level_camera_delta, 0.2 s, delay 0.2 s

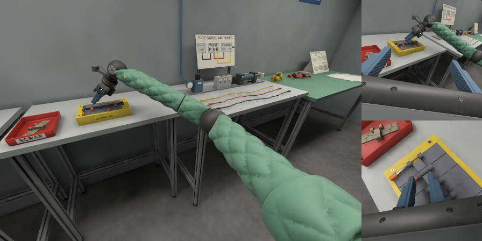R -438 286 701, -69 72 0, -1 0 100, 24. L -499 126 219, 30 7 95, 95 1 -30, 110. Base. Camera 1230, 0 50 87, 100 -1 0

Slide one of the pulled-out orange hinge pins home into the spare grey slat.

R488501480500535501500 L500500500500500500500 B500500500
